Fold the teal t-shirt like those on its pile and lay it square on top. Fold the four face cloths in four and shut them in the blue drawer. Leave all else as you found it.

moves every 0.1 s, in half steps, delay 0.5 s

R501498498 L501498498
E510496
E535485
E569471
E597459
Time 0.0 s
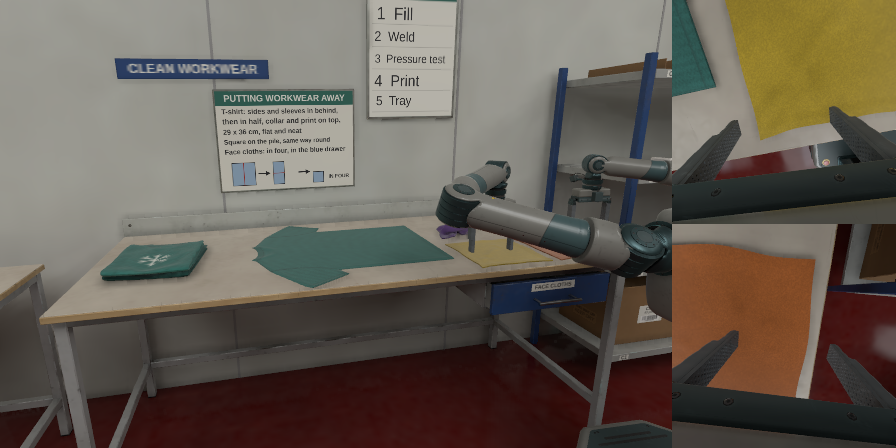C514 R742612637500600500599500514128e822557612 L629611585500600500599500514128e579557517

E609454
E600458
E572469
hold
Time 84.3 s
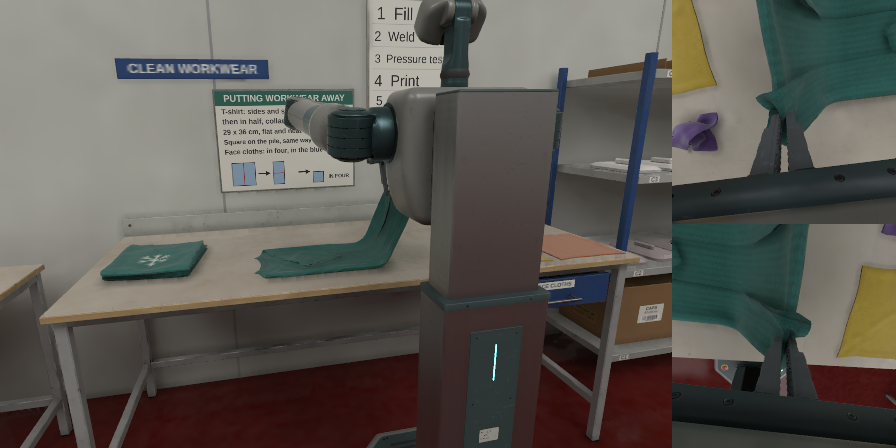C514 R559570588514599503597486519008e627502620 L549571640513599502403513480008e471494589

R500500498 L500500498
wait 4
B500506500
B500515500
B500527500
B500537500
B500547500
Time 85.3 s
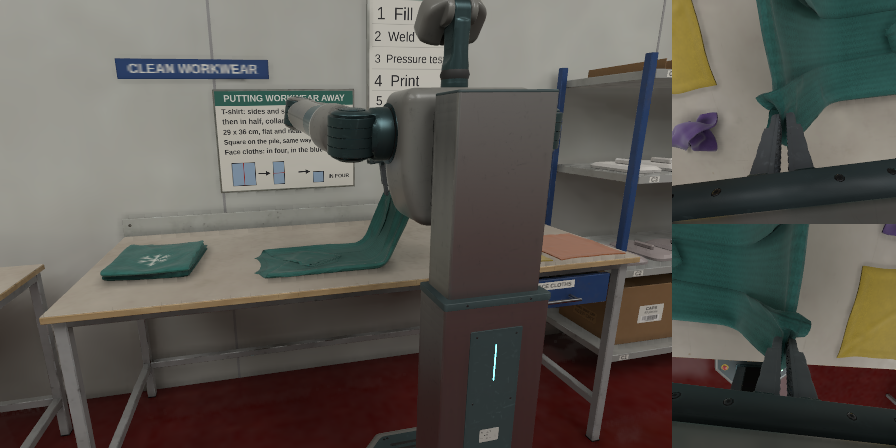C514 R559570588513599503597486519008e627502620 L549571640513599502403513480008e471494589

B500554500
B500560501
B501564501
B501567500
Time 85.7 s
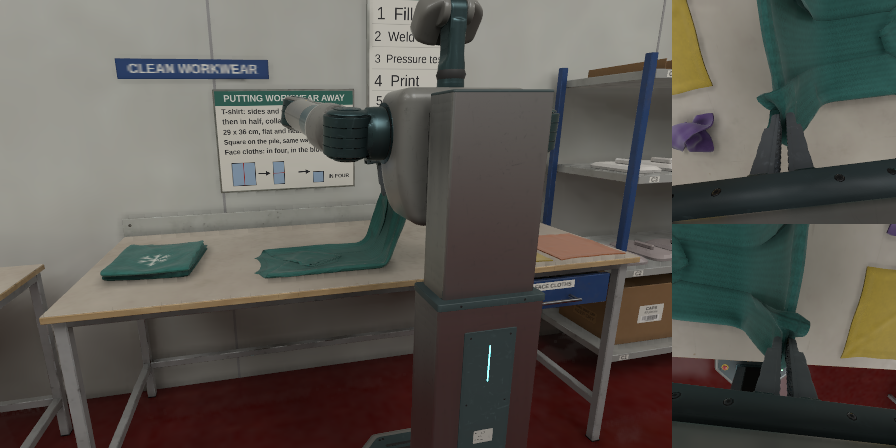C514 R553571586513599503597487519008e617502618 L542571639512599502403513480008e461494587

B500568500
B500567501
B500564501
B500559500
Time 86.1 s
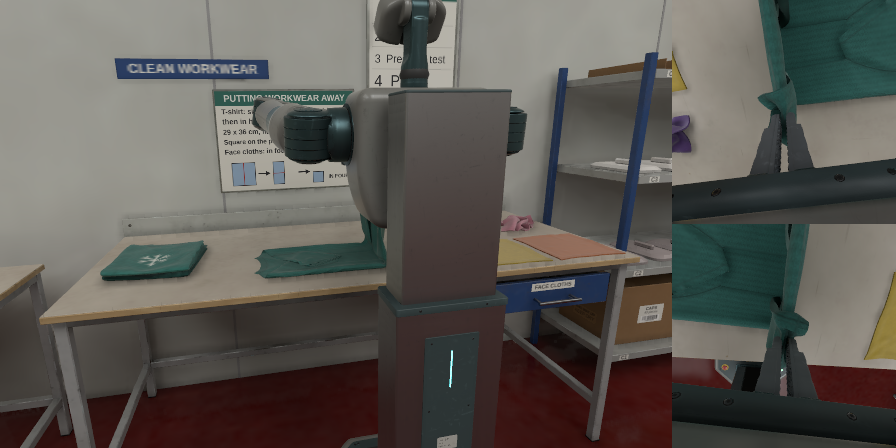C514 R528570581513599503597486520008e593502613 L518571634513599502403513480008e436494582

L504498499 B500552500
B500544500
B500535501
B500524500
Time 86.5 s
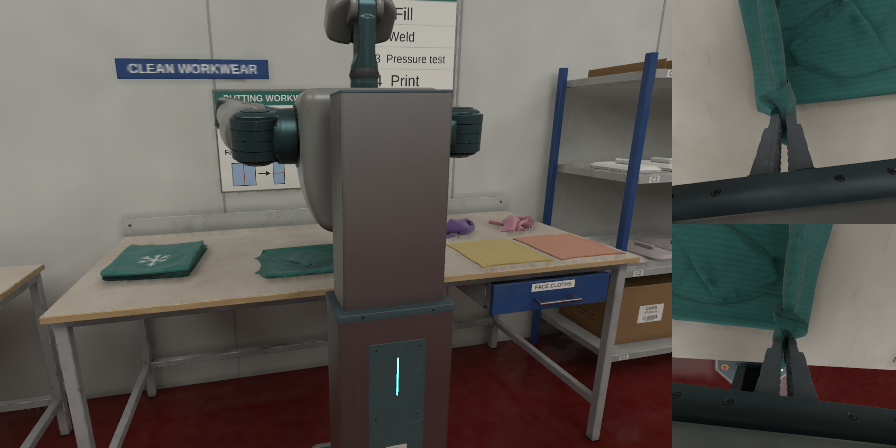C514 R500570576513599503597486520008e565502608 L489571628513599502403513480008e408494576

B501513500
hold
hold
hold
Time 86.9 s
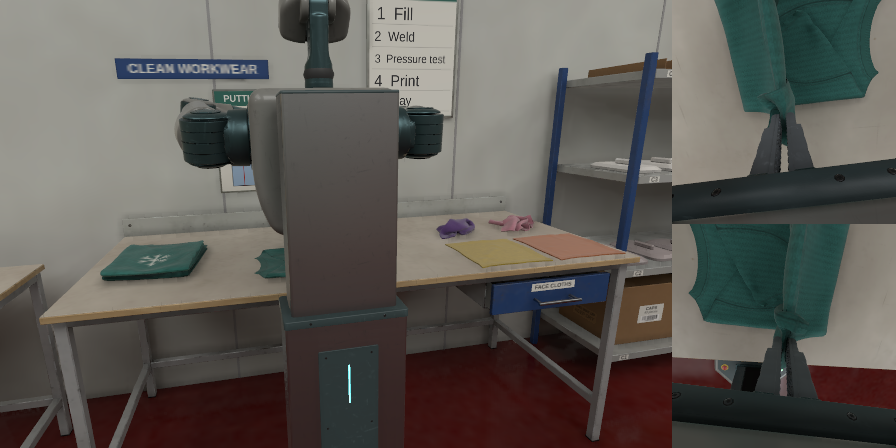C514 R479570571514599503597486520008e546502604 L468571624513599502403514480008e389494572

hold
hold
hold
hold
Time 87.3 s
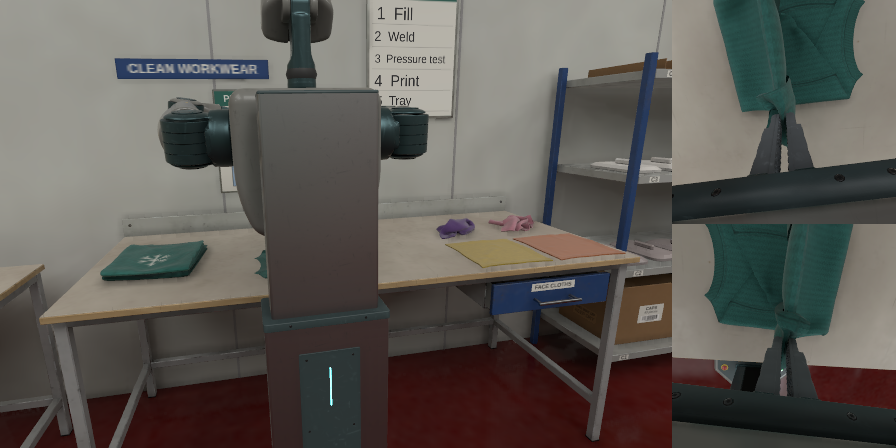C514 R474570571514599503597486520008e542502603 L463571623513599502403513480008e386494572

hold
hold
hold
hold
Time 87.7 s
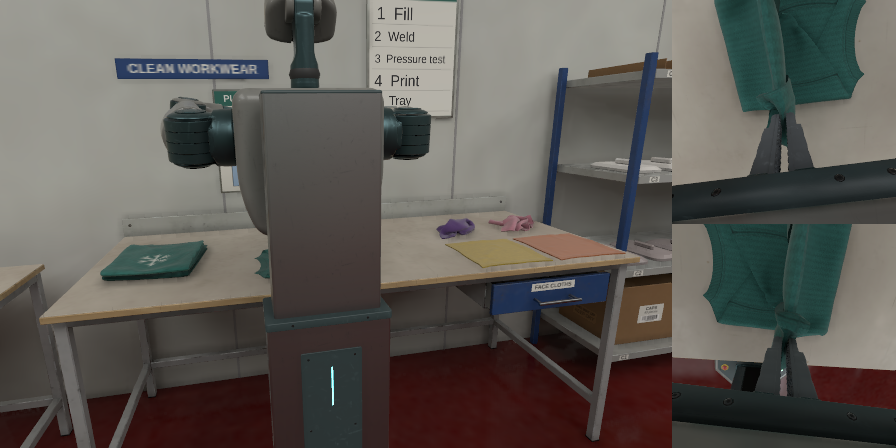C514 R474570571513599503597486520008e542502603 L464571623513599502403513480008e386494572

R495504497500500498500 L495504497500500498500
R491512496501500494500 L491512496501500494500
R483524494502500490500 L483522494502500490500
R475532492503500486500 L477532491503500486500
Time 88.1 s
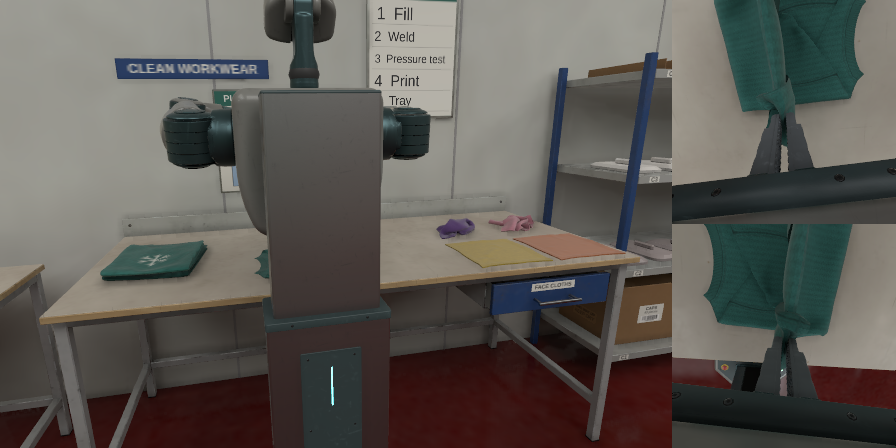C514 R474570571513599503597486520008e542502603 L464571623513599502403513480008e386494572

R470542489504500484500 L470540489504500484500
R466546488504500482500 L466546488504500480500
R464552488504500480500e416510491 L464550488504502480500
R463552490506500481500e411496486 L463552490505502479500
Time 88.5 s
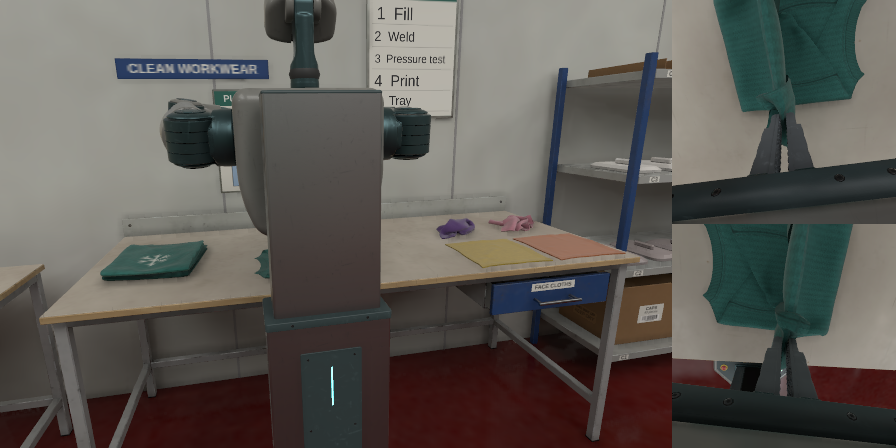C514 R473572570516599503597484520008e539503603 L463573623515599503403516480008e383496571

R463552490506500481500e408500481 L463552490507500479500
R463554490506500481500 L464554488505500479500
R463552490504500480500 L464550488506500481500e445554461
R463552490504500482500 L463552490504500480500
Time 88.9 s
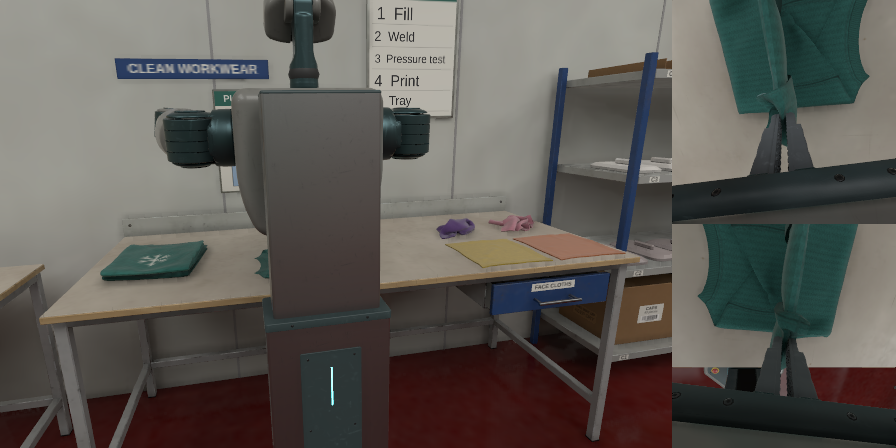C514 R468580569526596505595474519008e526506603 L457580621525597505405526481008e373504567

R466552488504500482500 L463554490504500480500
R466552488506500483500 L463554490504500482500
R466554488506500483500 L465552490504500482500
R465552490505500485500 L465552490504500482500
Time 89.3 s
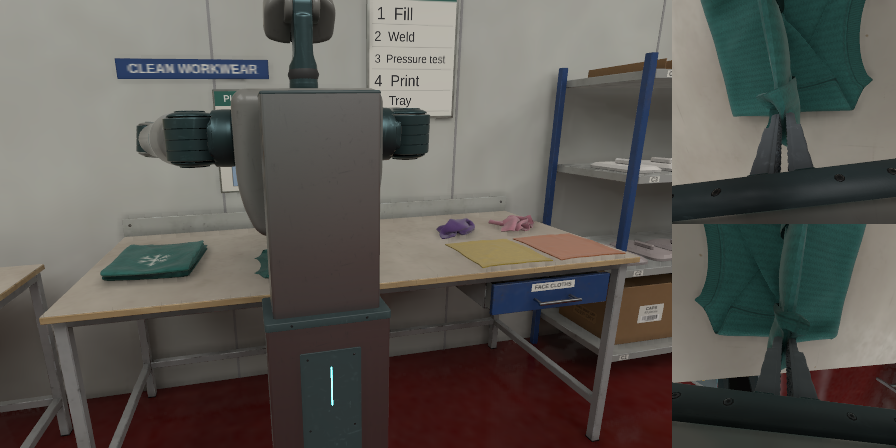C514 R461590568537592507591462518008e510508599 L451589620537593507409538482008e362514560

R465552490504500484500 L465552490504500482500
R467552491504500484500 L465552490506500483500
R469548491504500484500 L469548491505500485500e476546462
R473544492505500487500 L471542491503500486500
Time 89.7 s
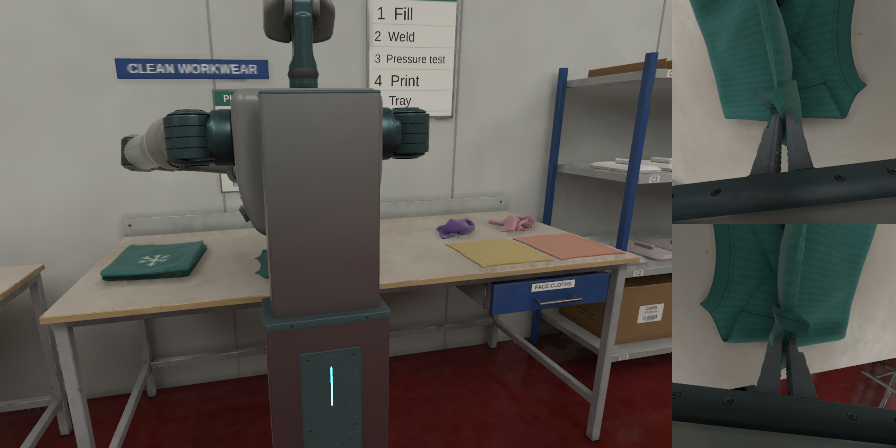C514 R455599566548587509586452517007e496515594 L444599618547588509414548483008e354523553

R479532493504498491500 L479534493503500488500
R487524495504498493500 L485524495502500492500
R493512496 L493514496
hold
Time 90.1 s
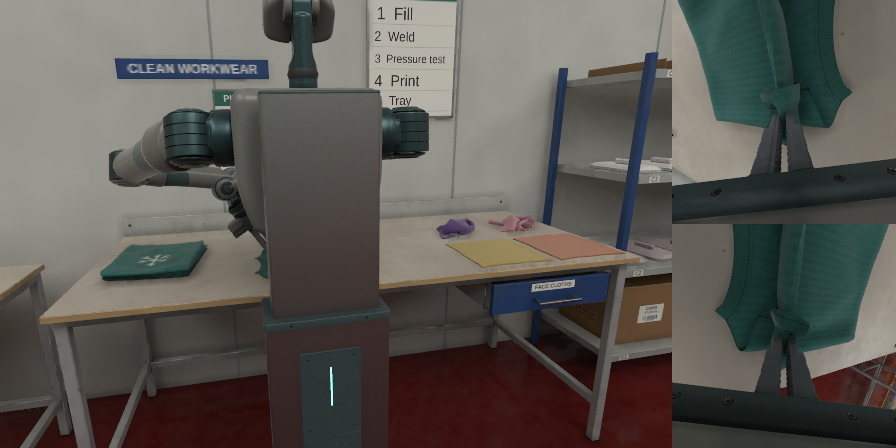C514 R449608565556582510581443516007e485523588 L438608617556582511419557484008e348533546

hold
R502500498
hold
hold
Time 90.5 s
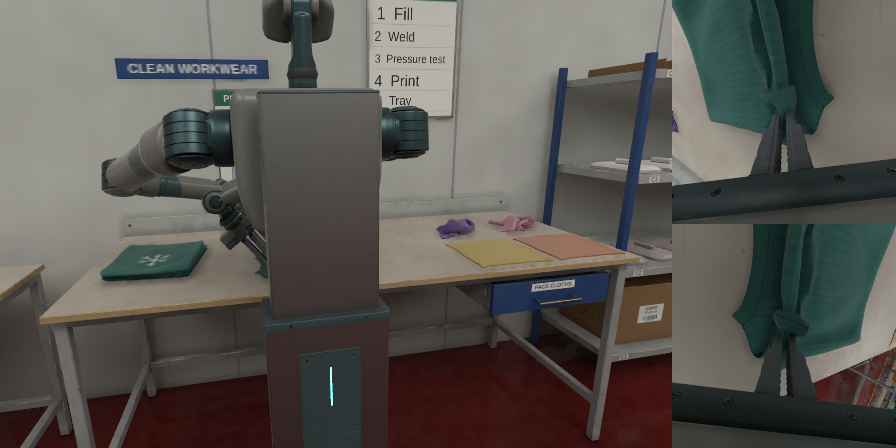C514 R445613564561579512577438515007e478527583 L435613616560579512422561485008e346537542

R506496499498500508508 L506496499499500506510
R508496500496502516523 L510494500497500514523
R512494503495502521500e547482535 L515492499495500521500
R514494503495500523515e551482536 L516492500495500523515
R514494503495500523500e554486535 L515494499495500523500
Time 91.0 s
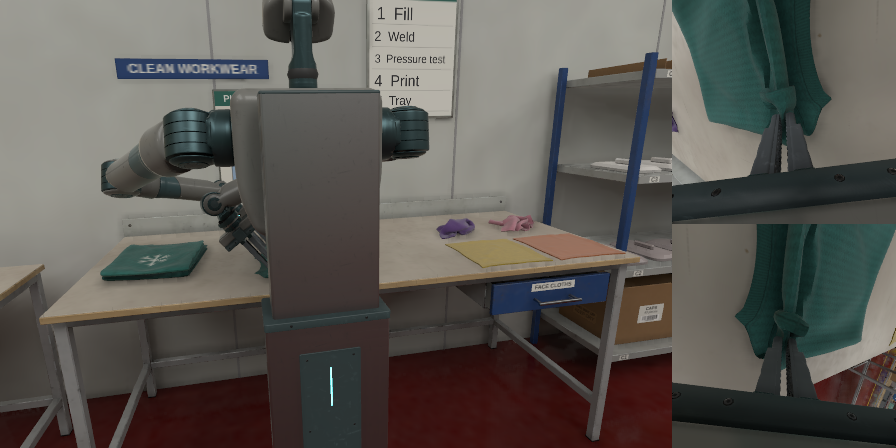C514 R445613564560579512577438515007e478527583 L434613616560579512422561485008e346537542

R512494501495500521500e554488533 L510494500495500521500
R509496498496500516500 L506494499496500516500
hold
hold
